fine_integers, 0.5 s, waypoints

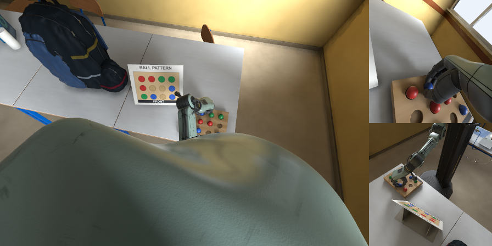R 527 239 811, 0 0 -100, 93 -37 0, 20, tips 20 35 148, 31 73 149, 8 75 150, -14 49 75. Camera 78 35 1717, 33 24 -91, 59 -81 0
52699,23864,81104,25976,17658,-60,1986,1979,3506,14829,3055,7273,14947,795,7531,15001,-1355,4865,7512

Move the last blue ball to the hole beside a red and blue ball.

52674,23837,83416,25960,17649,-47,535,1978,4402,14632,3047,6969,14845,806,6927,14801,-1356,5017,6921
